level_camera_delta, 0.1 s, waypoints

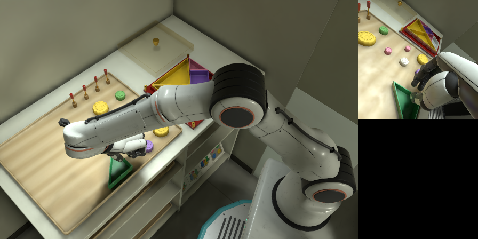R -139 976 558, -2 100 -1, 67 2 74, 13, tips 21 49 176, 34 83 178, 9 84 178, -14 57 94, -30 56 84. Base. Camera 1044, 4 81 58, 100 -4 0

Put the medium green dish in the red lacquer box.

R500515500500500500499t500500500m500500500l500500499 B500500500
